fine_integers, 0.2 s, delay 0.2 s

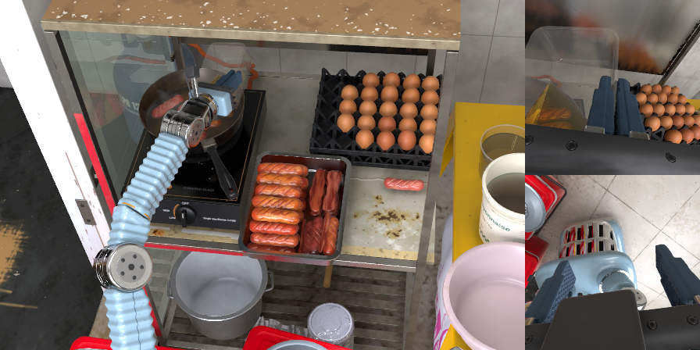R 424 -202 276, 0 0 -100, 0 -100 0, 94. L 632 702 305, 88 43 -18, 46 -88 14, 7. Camera -12 -466 1518, 33 56 -76, 81 -58 -7
42413,-20191,27621,31414,-10,-32,9400,63172,70234,30456,-21662,-6765,-18741,657

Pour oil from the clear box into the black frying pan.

42415,-20215,27617,31423,-10,-19,9400,62749,73037,30236,-21057,-7283,-18999,0
